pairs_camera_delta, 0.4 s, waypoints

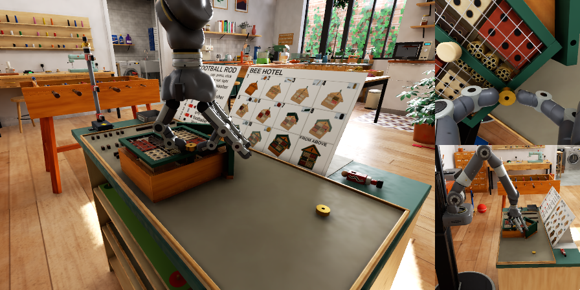R -59 9 527, 1 93 37, 99 5 -15, 24, tips 0 -24 158, 30 120 161, 0 23 160, -30 123 159. Camera 309, 0 -93 -36

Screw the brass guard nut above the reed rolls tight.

position x=-1 y=+1 z=-2 rotation rx=+0.0 ry=+34.0 rz=+13.8 grip=-20 thumb thumb_x=+0 thumb_y=+9 thumb_z=-5 index index_x=+0 index_y=-4 index_z=+3 middle middle_x=+0 middle_y=-16 middle_z=-8 ring ring_x=+0 ring_y=-7 ring_z=+6
